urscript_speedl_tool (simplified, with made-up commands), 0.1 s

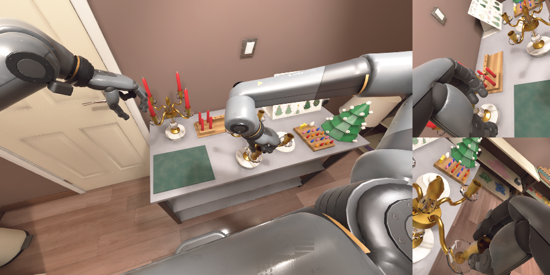R 193 413 293, 5 100 2, 99 -5 14, 20, tips 16 28 123, 25 63 124, 6 66 125, -14 43 56. L -223 274 336, 0 100 2, -71 1 -70, 39, tips 17 -19 124, 26 -75 125, 6 -75 125, -13 -40 67. Base. Head -16 50. Camera 684, 0 77 64, 100 0 0

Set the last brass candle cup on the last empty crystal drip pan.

right: speedl(in_tool([0.015, 0.003, 0.015, 0.00, 0.00, 0.00]), a=5)
right: rq_move(243)
right: set_thumb([0.000, 0.000, 0.000])
right: set_index([0.000, 0.000, 0.000])
right: set_middle([0.000, 0.000, 0.000])
right: set_ring([0.000, 0.000, 0.000])
left: speedl(in_tool([0.000, 0.000, 0.000, 0.00, 0.00, 0.00]), a=5)
left: rq_move(150)
left: set_thumb([0.000, 0.000, 0.000])
left: set_index([0.000, 0.000, 0.000])
left: set_middle([0.000, 0.000, 0.000])
left: set_ring([0.000, 0.000, 0.000])
set_base([0.000, 0.000, 0.00])
set_head([0.00, 0.00])
